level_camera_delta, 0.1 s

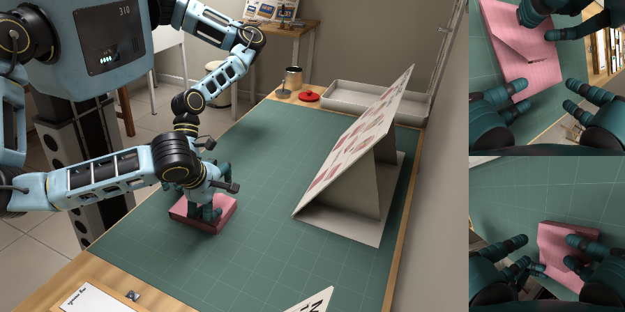R -44 499 595, 30 82 49, -32 57 -75, 48, tips 19 -32 116, 19 32 116, -19 32 116, -19 -32 116. L -134 515 632, -6 73 -69, -54 -60 -59, 48, tips 19 32 116, 19 -32 116, -19 -32 116, -19 32 115. Base. Camera 552, -1 55 84, 100 1 0

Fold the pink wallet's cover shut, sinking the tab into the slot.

R499503501499500499501t500500500i500501500m500501500r500500500 L500504500500500501506t500500500i500483502m500500500r500500500
